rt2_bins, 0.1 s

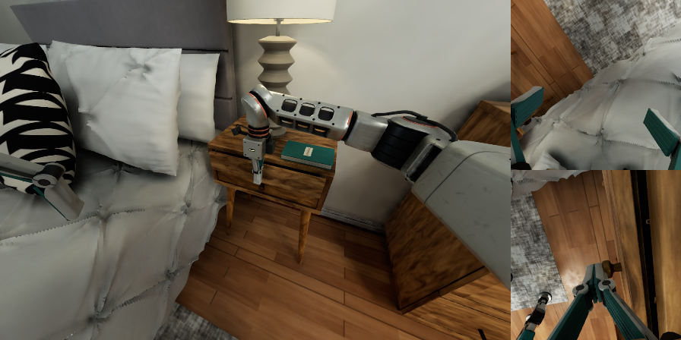R 787 -216 41, -2 1 -100, 70 -71 -2, 0. L 582 208 269, 0 0 -100, 0 100 0, 144. Camera 363 -32 454, 72 -30 -62, -38 -92 0

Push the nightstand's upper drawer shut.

0 130 125 128 128 128 128 253 128 128 128 128 128 128 0
